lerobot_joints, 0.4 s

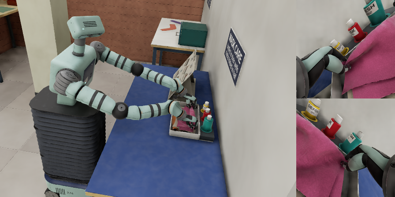R joints 77 22 -42 44 42 -52 55, 779 -110 35, 25 9 -96, 97 -1 25, 0, tips 16 39 101, 14 50 105, 5 38 53. L joints 78 19 -41 40 41 -50 52, 781 94 35, 24 -10 -96, -97 1 -25, 0, tips 11 -33 103, 15 -44 104, 6 -38 53. Torso joints 182. Base. Camera 612 -1236 911, -8 84 -53, 99 14 7
{"right_j1.pos": 76.7, "right_j2.pos": 21.8, "right_j3.pos": -42.1, "right_j4.pos": 43.5, "right_j5.pos": 41.9, "right_j6.pos": -52.0, "right_j7.pos": 55.3, "right_grip.pos": 0, "right_thumb_x.pos": 15.6, "right_thumb_y.pos": 39.1, "right_thumb_z.pos": 101.0, "right_index_x.pos": 14.2, "right_index_y.pos": 50.5, "right_index_z.pos": 105.0, "right_middle_x.pos": 5.4, "right_middle_y.pos": 37.8, "right_middle_z.pos": 53.0, "left_j1.pos": 77.8, "left_j2.pos": 19.1, "left_j3.pos": -40.6, "left_j4.pos": 40.1, "left_j5.pos": 41.4, "left_j6.pos": -50.5, "left_j7.pos": 52.4, "left_grip.pos": 0, "left_thumb_x.pos": 11.3, "left_thumb_y.pos": -32.9, "left_thumb_z.pos": 103.3, "left_index_x.pos": 15.1, "left_index_y.pos": -43.8, "left_index_z.pos": 103.9, "left_middle_x.pos": 5.5, "left_middle_y.pos": -37.9, "left_middle_z.pos": 52.8, "t1.pos": 182.5, "forward.pos": 0.0, "left.pos": 0.0, "turn_left.pos": 0.0}

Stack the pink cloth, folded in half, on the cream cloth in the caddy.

{"right_j1.pos": 76.7, "right_j2.pos": 21.8, "right_j3.pos": -42.1, "right_j4.pos": 43.5, "right_j5.pos": 41.9, "right_j6.pos": -52.0, "right_j7.pos": 55.3, "right_grip.pos": 13, "right_thumb_x.pos": 12.5, "right_thumb_y.pos": 21.3, "right_thumb_z.pos": 105.2, "right_index_x.pos": 12.7, "right_index_y.pos": 55.4, "right_index_z.pos": 105.6, "right_middle_x.pos": 5.4, "right_middle_y.pos": 36.8, "right_middle_z.pos": 59.0, "left_j1.pos": 77.8, "left_j2.pos": 19.1, "left_j3.pos": -40.6, "left_j4.pos": 40.1, "left_j5.pos": 41.4, "left_j6.pos": -50.5, "left_j7.pos": 52.4, "left_grip.pos": 13, "left_thumb_x.pos": 13.1, "left_thumb_y.pos": -22.1, "left_thumb_z.pos": 104.3, "left_index_x.pos": 12.9, "left_index_y.pos": -56.7, "left_index_z.pos": 105.0, "left_middle_x.pos": 5.5, "left_middle_y.pos": -36.5, "left_middle_z.pos": 61.8, "t1.pos": 182.5, "forward.pos": 0.0, "left.pos": 0.0, "turn_left.pos": 0.0}
